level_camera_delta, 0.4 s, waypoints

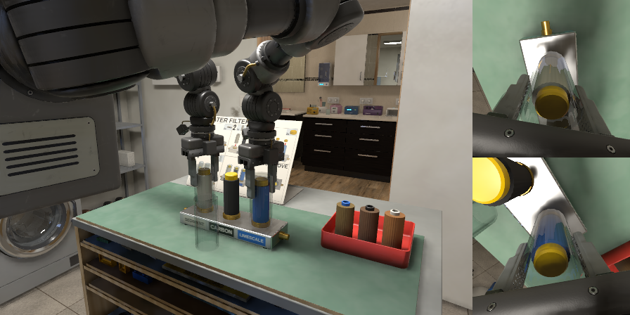R 61 265 756, 0 100 0, 80 0 59, 57. L -92 265 852, 0 100 0, 80 0 60, 57. Base. Camera 402, 0 23 97, 100 1 0

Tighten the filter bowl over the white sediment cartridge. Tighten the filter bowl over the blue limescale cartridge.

R500500500500605500490 L500501500500605500490
